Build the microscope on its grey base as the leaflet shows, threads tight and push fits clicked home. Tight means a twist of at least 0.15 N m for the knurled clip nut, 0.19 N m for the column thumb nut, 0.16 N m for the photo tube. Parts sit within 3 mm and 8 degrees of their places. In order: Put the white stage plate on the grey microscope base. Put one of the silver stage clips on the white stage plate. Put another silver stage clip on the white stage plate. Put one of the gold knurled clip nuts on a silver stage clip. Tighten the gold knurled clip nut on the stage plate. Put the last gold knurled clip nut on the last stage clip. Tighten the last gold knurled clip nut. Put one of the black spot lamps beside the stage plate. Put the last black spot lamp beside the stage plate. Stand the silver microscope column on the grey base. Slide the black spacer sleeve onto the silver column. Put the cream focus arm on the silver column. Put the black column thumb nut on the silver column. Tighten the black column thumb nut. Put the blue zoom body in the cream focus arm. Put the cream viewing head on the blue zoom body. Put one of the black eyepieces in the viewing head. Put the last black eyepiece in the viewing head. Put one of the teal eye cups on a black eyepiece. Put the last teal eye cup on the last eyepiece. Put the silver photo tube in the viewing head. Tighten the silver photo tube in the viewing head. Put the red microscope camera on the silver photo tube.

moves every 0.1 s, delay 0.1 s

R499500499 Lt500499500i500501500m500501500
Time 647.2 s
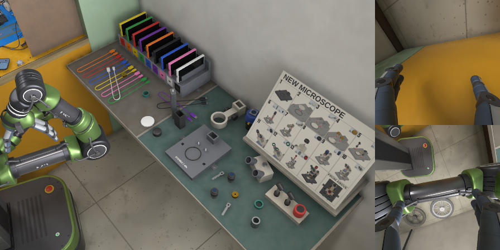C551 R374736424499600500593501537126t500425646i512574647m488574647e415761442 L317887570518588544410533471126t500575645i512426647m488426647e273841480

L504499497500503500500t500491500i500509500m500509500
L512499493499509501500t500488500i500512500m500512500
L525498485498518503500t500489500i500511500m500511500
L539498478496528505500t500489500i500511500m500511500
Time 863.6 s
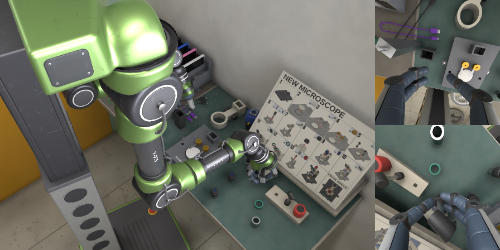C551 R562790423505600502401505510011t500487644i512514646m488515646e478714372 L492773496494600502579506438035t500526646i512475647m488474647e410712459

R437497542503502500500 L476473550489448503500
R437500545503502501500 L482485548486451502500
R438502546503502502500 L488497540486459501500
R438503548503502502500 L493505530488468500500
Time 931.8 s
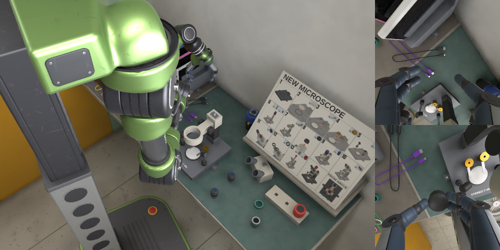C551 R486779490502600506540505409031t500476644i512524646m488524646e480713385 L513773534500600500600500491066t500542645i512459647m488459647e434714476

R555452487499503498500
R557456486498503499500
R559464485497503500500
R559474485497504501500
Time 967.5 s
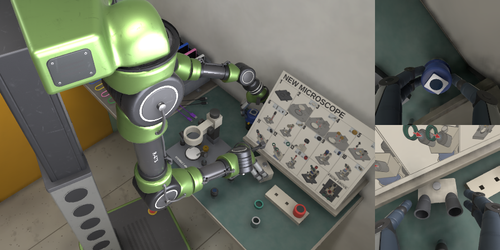C551 R564799442550585518533500406101t500440645i512558647m488559647e478714371 L568794502500600500600500492046t500531644i512469646m488467647e476700483

Lt500470489i500524493m500528492
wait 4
L499498499
hold
hold
L499495500
L498490500
L496480498501500497500
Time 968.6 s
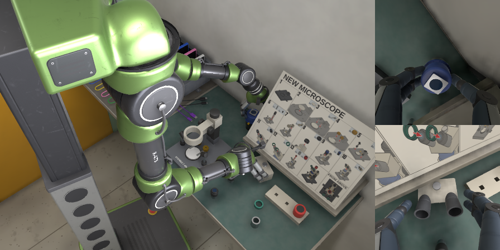C551 R564799442550585518533500406101t500440645i512558647m488559647e478714371 L568794502500600500600500492045t500531644i512469646m488468647e476700483

R499499499 L491469496501501495500
L480454489501502492500
L470443483501503490500
L462439475501503489500
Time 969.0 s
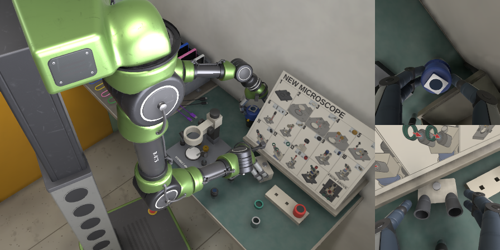C551 R564799442550585518533500406101t500440645i512558647m488559647e478714371 L566786501505600501600495491045t500531644i512469646m488468647e466706480

L460438471501504489500
L460440466501505490500
L461442463500506491500
L461444460500507493500
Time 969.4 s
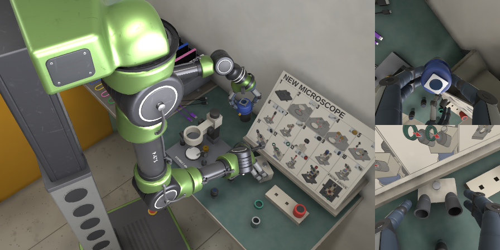C551 R564799442550585518533500406101t500440645i512558647m488559647e478714371 L553766492517598502598483487045t500531644i512469646m488468647e442713473

L461446459499508494500
L458450458498508496500
L454456458498508498500
L446469461499508502500
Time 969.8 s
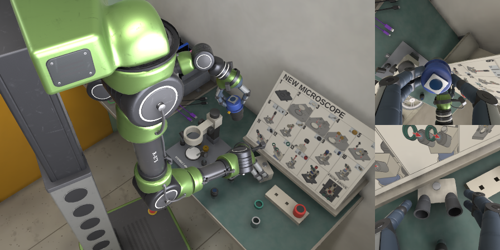C551 R564799442550585518533500406101t500440645i512558647m488559647e478714371 L540748478525597500595476479045t500531644i512469646m488468647e426714469

L439484467501507506500
L436503475502506511500
L438518482503505515500
L450525489503504516500
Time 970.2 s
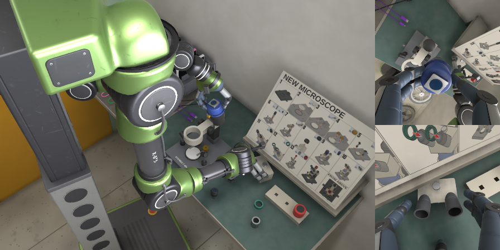C551 R564799442550585518533500406101t500440645i512558647m488559647e478714371 L520741466519598498594481471045t500531644i512469646m488468647e410712469

L464526493503503514500
L479520496502502511500
L489513498502502507500
L495506499501501504500
